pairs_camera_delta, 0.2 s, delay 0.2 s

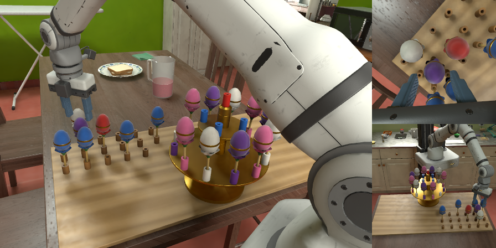R -298 -28 766, -4 81 58, 96 19 -21, 52. Base. Camera 535, 7 -87 -49

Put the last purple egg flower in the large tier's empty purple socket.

position x=-5 y=+38 z=+23 rotation rx=-0.2 ry=+0.0 rz=-0.1 | base forward=+0 left=+0 turn_left=+0.0
